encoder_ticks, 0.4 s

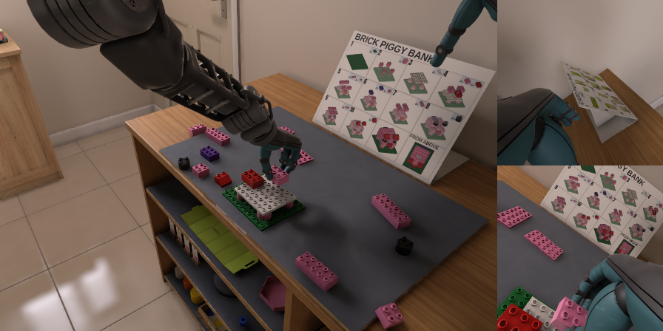R joints 59 43 -140 116 -20 -20 58, 147 -110 92, -1 1 -100, 2 100 1, 25, tips 16 25 124, 25 65 125, 7 66 125, -10 42 56. L joints 66 21 -81 115 32 -98 85, 458 -29 406, 0 0 -100, -100 0 0, 96, tips 15 12 123, 21 -106 124, 4 -106 125, -13 -107 122. Torso joints 604. Base. Camera 680 -590 614, -66 49 -58, 60 80 -1
2724,2543,456,3368,1824,1818,2710,25,16,25,124,25,65,125,7,66,125,-10,42,56,2799,2284,1128,3355,2416,935,3013,96,15,12,123,21,-106,124,4,-106,125,-13,-107,122,604,0,0,2048

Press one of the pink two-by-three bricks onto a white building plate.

2700,2556,471,3371,1831,1812,2684,10,19,57,112,22,49,119,6,49,118,-10,41,57,2800,2284,1128,3355,2415,935,3013,96,15,12,123,21,-106,124,4,-106,125,-13,-107,122,604,0,0,2048
